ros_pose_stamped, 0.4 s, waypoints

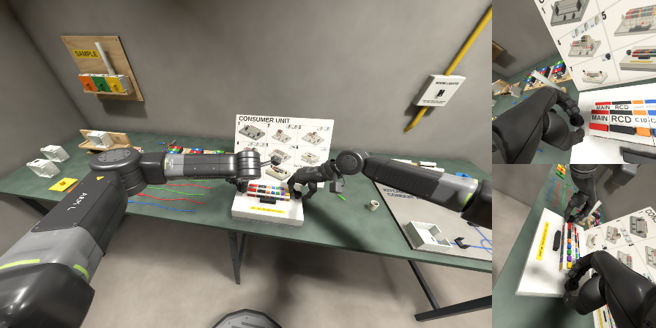R 512 -116 89, 0 1 -100, 38 93 1, 30, tips 15 24 124, 24 69 125, 6 70 125, -10 40 66, -21 40 59. L 513 108 89, 0 0 -100, -85 -53 0, 30, tips 15 -25 124, 23 -69 125, 6 -70 125, -10 -40 67, -21 -39 59. Base. Head 10 39. Camera 88 14 573, 75 13 -65, 17 -99 0
right_pose: {position: {x: 0.5121, y: -0.1158, z: 0.0886}, orientation: {x: 0.194, y: 0.981, z: 0.003, w: 0.001}}
right_gripper: {position: 0.0300}
right_thumb: {thumb_x: 0.0153, thumb_y: 0.0244, thumb_z: 0.1240}
right_index: {index_x: 0.0238, index_y: 0.0689, index_z: 0.1254}
right_middle: {middle_x: 0.0059, middle_y: 0.0699, middle_z: 0.1252}
right_ring: {ring_x: -0.0097, ring_y: 0.0402, ring_z: 0.0660}
right_little: {little_x: -0.0209, little_y: 0.0395, little_z: 0.0592}
left_pose: {position: {x: 0.5129, y: 0.1081, z: 0.0888}, orientation: {x: -0.875, y: 0.485, z: 0.001, w: 0.000}}
left_gripper: {position: 0.0297}
left_thumb: {thumb_x: 0.0149, thumb_y: -0.0247, thumb_z: 0.1239}
left_index: {index_x: 0.0235, index_y: -0.0691, index_z: 0.1252}
left_middle: {middle_x: 0.0062, middle_y: -0.0696, middle_z: 0.1253}
left_ring: {ring_x: -0.0097, ring_y: -0.0403, ring_z: 0.0665}
left_little: {little_x: -0.0211, little_y: -0.0394, little_z: 0.0594}
base: {forward: 0.0000, left: 0.0000, turn_left: 0.000}
head: {pan: 0.169, tilt: 0.680}

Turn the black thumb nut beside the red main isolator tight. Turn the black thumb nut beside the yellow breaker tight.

right_pose: {position: {x: 0.5164, y: -0.1129, z: 0.0870}, orientation: {x: 0.200, y: 0.980, z: -0.001, w: 0.002}}
right_gripper: {position: 0.0234}
right_thumb: {thumb_x: 0.0153, thumb_y: 0.0279, thumb_z: 0.1239}
right_index: {index_x: 0.0239, index_y: 0.0635, index_z: 0.1254}
right_middle: {middle_x: 0.0059, middle_y: 0.0700, middle_z: 0.1251}
right_ring: {ring_x: -0.0099, ring_y: 0.0410, ring_z: 0.0660}
right_little: {little_x: -0.0207, little_y: 0.0395, little_z: 0.0587}
left_pose: {position: {x: 0.5165, y: 0.1123, z: 0.0887}, orientation: {x: -0.869, y: 0.495, z: 0.001, w: 0.000}}
left_gripper: {position: 0.0241}
left_thumb: {thumb_x: 0.0149, thumb_y: -0.0277, thumb_z: 0.1239}
left_index: {index_x: 0.0235, index_y: -0.0642, index_z: 0.1253}
left_middle: {middle_x: 0.0063, middle_y: -0.0698, middle_z: 0.1250}
left_ring: {ring_x: -0.0097, ring_y: -0.0404, ring_z: 0.0667}
left_little: {little_x: -0.0208, little_y: -0.0393, little_z: 0.0594}
base: {forward: 0.0001, left: 0.0001, turn_left: 0.000}
head: {pan: 0.167, tilt: 0.680}
